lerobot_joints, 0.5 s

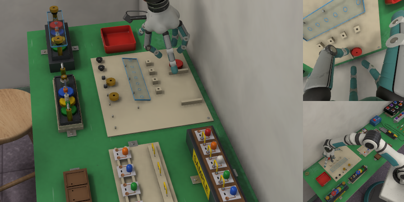R joints -5 47 82 -8 41 17, 736 32 78, 20 -8 -98, 97 -11 21, 47, tips 0 -31 147, 112 -36 129, 18 26 147, -18 26 147, -113 -36 129. Torso joints 668. Base. Camera 64 -922 904, 41 63 -66, 85 -53 1
{"j1.pos": -4.6, "j2.pos": 46.7, "j3.pos": 81.5, "j4.pos": -8.0, "j5.pos": 40.7, "j6.pos": 16.9, "grip.pos": 30, "thumb_x.pos": 0.0, "thumb_y.pos": -31.4, "thumb_z.pos": 146.7, "index_x.pos": 112.4, "index_y.pos": -36.5, "index_z.pos": 129.3, "middle_x.pos": 18.5, "middle_y.pos": 25.7, "middle_z.pos": 146.7, "ring_x.pos": -18.4, "ring_y.pos": 25.8, "ring_z.pos": 147.0, "little_x.pos": -112.8, "little_y.pos": -36.3, "little_z.pos": 129.1, "t1.pos": 667.9, "forward.pos": 0.0, "left.pos": 0.0, "turn_left.pos": 0.0}

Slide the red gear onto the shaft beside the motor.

{"j1.pos": -4.7, "j2.pos": 50.9, "j3.pos": 78.0, "j4.pos": -10.5, "j5.pos": 36.7, "j6.pos": 18.0, "grip.pos": 30, "thumb_x.pos": 0.0, "thumb_y.pos": -32.0, "thumb_z.pos": 146.7, "index_x.pos": 112.5, "index_y.pos": -36.4, "index_z.pos": 129.2, "middle_x.pos": 18.5, "middle_y.pos": 25.8, "middle_z.pos": 146.6, "ring_x.pos": -18.4, "ring_y.pos": 26.0, "ring_z.pos": 146.9, "little_x.pos": -113.3, "little_y.pos": -36.4, "little_z.pos": 129.5, "t1.pos": 667.9, "forward.pos": 0.0, "left.pos": 0.0, "turn_left.pos": 0.0}
